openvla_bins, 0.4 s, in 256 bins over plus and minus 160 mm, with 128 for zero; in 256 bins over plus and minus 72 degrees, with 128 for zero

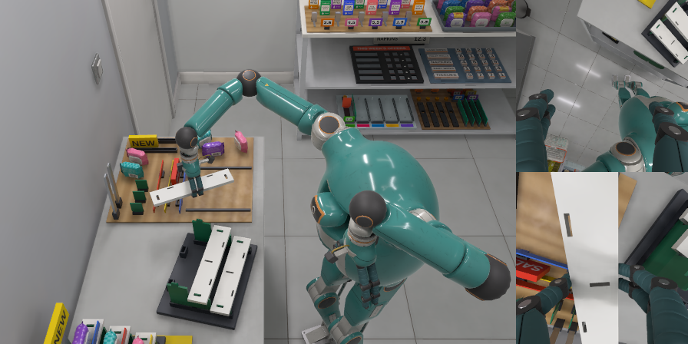R -225 57 1841, 2 71 71, 38 65 -66, 54, tips 0 -46 145, 12 26 146, -12 26 147. L 216 232 1181, 1 69 73, -40 -66 63, 126, tips 0 75 145, 12 -74 147, -12 -74 147. Base. Camera 1543, -1 -69 -73

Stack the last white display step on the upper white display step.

128 155 72 129 171 173 81 128 128 128 128 128 128 128 128 128 128 128 128 128 128 128 255 128 128 128 128 128 128 128 128 128 128 128 128
